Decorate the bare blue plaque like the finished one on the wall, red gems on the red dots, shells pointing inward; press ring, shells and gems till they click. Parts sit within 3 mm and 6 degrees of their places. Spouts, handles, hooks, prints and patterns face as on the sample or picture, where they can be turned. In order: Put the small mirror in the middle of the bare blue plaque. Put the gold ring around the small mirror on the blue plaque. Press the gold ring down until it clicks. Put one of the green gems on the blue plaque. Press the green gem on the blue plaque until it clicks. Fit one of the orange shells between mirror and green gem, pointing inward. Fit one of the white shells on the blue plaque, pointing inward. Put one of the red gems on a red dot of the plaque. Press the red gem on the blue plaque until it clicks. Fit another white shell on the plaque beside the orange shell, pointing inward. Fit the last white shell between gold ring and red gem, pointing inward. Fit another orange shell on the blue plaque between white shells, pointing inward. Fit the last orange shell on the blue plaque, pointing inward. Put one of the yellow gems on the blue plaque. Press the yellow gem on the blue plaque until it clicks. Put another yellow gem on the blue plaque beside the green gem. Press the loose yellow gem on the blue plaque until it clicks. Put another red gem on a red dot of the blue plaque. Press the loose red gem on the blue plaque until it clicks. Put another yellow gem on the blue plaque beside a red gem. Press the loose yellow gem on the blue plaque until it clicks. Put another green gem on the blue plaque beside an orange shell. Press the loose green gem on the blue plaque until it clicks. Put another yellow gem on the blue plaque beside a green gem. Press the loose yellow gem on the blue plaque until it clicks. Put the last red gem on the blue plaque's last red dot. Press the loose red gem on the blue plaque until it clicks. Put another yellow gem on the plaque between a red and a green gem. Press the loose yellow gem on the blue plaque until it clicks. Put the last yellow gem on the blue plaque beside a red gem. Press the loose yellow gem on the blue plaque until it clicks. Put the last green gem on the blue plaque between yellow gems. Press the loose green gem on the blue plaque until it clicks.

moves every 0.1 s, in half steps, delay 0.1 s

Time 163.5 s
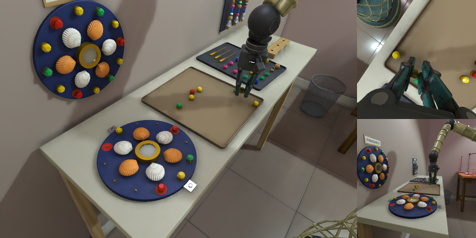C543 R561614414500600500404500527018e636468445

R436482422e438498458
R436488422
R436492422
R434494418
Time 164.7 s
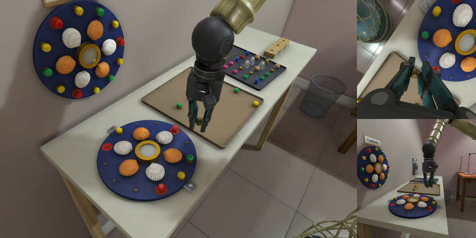C543 R518608363501600500404500527018e595472411

R434502418
R435504420
R436506422e453536444
R436508422
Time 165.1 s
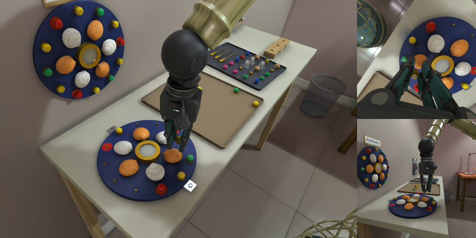C543 R503608346501600500404501527018e583478397

R435508420
R436512419
R438514423
R449520437e465548449
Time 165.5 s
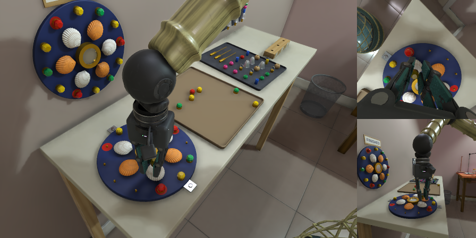C543 R489610328501600500404501527018e572487383

R462526455
R480526477
R494524494
R501518502
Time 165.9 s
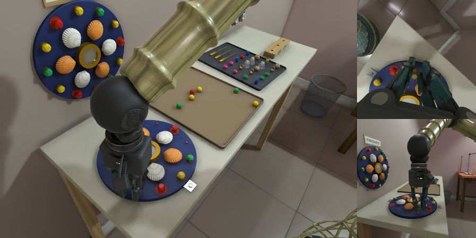C543 R480615318501600500404501527018e566496373

R501512502
hold
hold
hold
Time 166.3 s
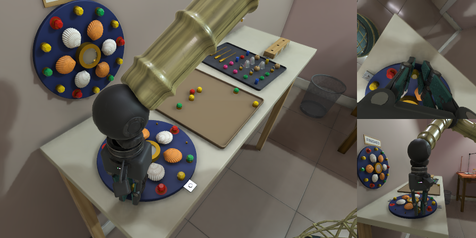C543 R480618318500600500404500527018e566498373

R501500502
hold
hold
R502502499
R503504501
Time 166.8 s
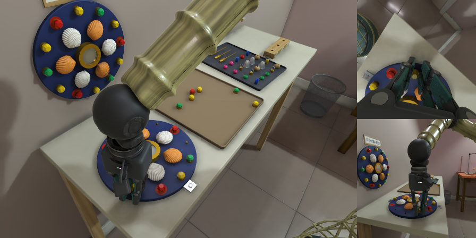C543 R480618318500600500404500527018e566497373

R501510502
R500514500
R500510500
R500504500
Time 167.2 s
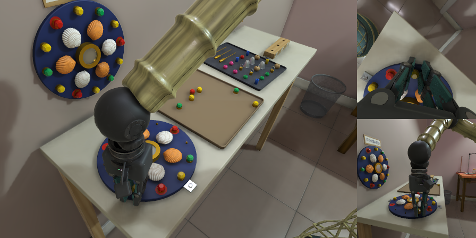C543 R480620318500600500404500527018e565499373

hold
hold
R500502500500498500510
R500502500500498500505
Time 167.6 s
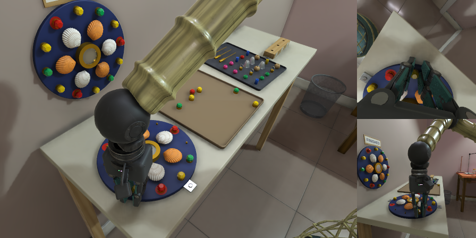C543 R480620318500600500404500527018e565499373

hold
hold
R500496500
R500486500
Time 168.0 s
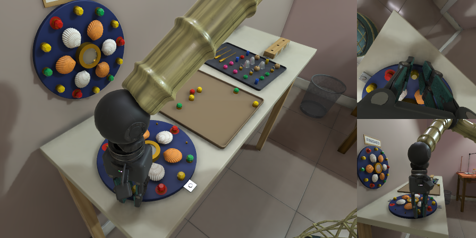C543 R480621318500600500404500526023e565499373

R500478500
R502482499
R502492499
hold
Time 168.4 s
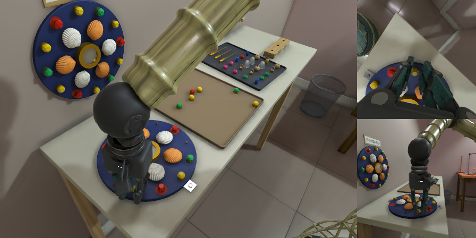C543 R480617318500600500404500526023e566497373

R500500500500500500477
hold
hold
hold
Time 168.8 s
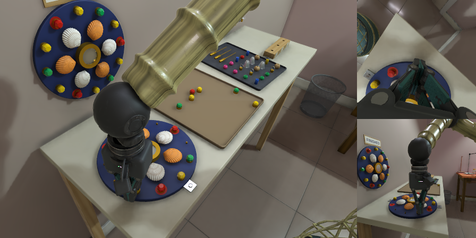C543 R480617318500600500404500526000e566497373

R500502500
R500506500
R500514500
R500534500
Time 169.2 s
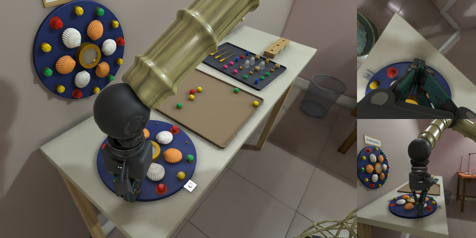C543 R480618318500600500404500526000e566497373

R502552499
R502558499
R502556499
R500528500496500498500e498516513
